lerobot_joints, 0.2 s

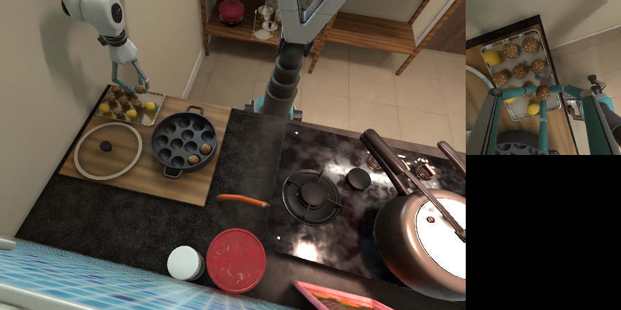R joints 103 106 -95 103 -92 93 49, 331 -572 71, 0 0 -100, -61 79 0, 29, tips 0 -23 199, 17 11 199, -17 9 199. Torso joints 292. Base. Camera 909 -160 759, -46 -4 -89, -13 99 2
{"j1.pos": 103.0, "j2.pos": 105.6, "j3.pos": -95.1, "j4.pos": 102.7, "j5.pos": -91.9, "j6.pos": 93.2, "j7.pos": 49.4, "grip.pos": 17, "thumb_x.pos": 0.0, "thumb_y.pos": -22.7, "thumb_z.pos": 199.4, "index_x.pos": 17.4, "index_y.pos": 10.8, "index_z.pos": 199.2, "middle_x.pos": -17.2, "middle_y.pos": 9.5, "middle_z.pos": 199.0, "t1.pos": 292.4, "forward.pos": 0.0, "left.pos": 0.0, "turn_left.pos": 0.0}

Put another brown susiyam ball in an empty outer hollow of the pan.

{"j1.pos": 103.9, "j2.pos": 101.7, "j3.pos": -92.9, "j4.pos": 105.4, "j5.pos": -90.5, "j6.pos": 96.4, "j7.pos": 57.7, "grip.pos": 8, "thumb_x.pos": 0.0, "thumb_y.pos": -18.8, "thumb_z.pos": 198.6, "index_x.pos": 11.0, "index_y.pos": 6.7, "index_z.pos": 197.4, "middle_x.pos": -12.7, "middle_y.pos": 7.5, "middle_z.pos": 197.7, "t1.pos": 292.3, "forward.pos": -0.1, "left.pos": 0.0, "turn_left.pos": 0.0}
